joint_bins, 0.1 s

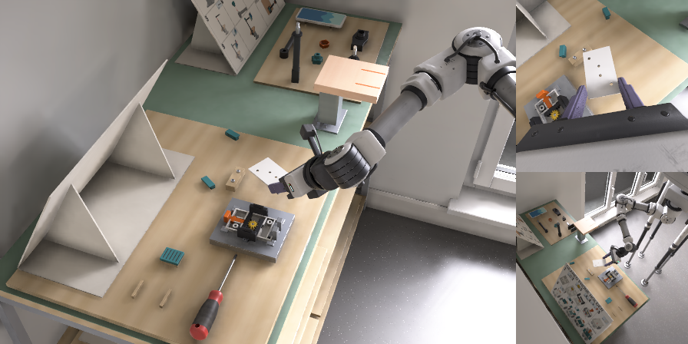R joints 60 93 -104 125 -141 84 103, 765 -69 921, 62 -35 -71, -50 -87 -1, 57. Torso joints 677. Base. Camera 501 813 1841, 25 -67 -70, -94 -34 0

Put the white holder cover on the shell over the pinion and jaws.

126 129 127 132 124 122 124 109 130 128 128 128
